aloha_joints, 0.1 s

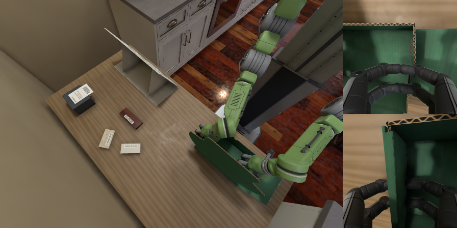R joints -16 -10 48 48 23 -107 -39, 470 -138 816, 1 -20 -98, 1 98 -20, 6, tips 18 -7 125, 18 16 125, -18 16 125, -18 -6 128. L joints -8 -19 58 54 45 -108 -47, 468 94 861, 4 -19 -98, 1 98 -19, 0, tips 18 6 127, 18 -5 128, -18 -6 127, -18 6 126. Torso joints 810. Base. Camera 767 -116 1625, -31 -27 -91, -69 73 2
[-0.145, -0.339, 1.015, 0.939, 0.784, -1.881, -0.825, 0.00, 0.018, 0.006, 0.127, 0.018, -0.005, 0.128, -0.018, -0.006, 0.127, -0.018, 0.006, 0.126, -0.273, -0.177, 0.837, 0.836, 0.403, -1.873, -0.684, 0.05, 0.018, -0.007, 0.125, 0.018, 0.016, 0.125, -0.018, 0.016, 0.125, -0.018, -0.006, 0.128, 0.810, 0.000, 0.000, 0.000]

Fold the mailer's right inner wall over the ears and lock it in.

[-0.146, -0.363, 0.990, 0.978, 0.748, -1.807, -0.870, 0.00, 0.018, -0.002, 0.124, 0.018, 0.008, 0.120, -0.018, 0.004, 0.121, -0.018, -0.002, 0.123, -0.274, -0.154, 0.807, 0.814, 0.387, -1.850, -0.698, 0.00, 0.018, 0.001, 0.120, 0.018, 0.001, 0.118, -0.018, 0.000, 0.118, -0.018, 0.017, 0.111, 0.809, 0.000, 0.000, 0.000]
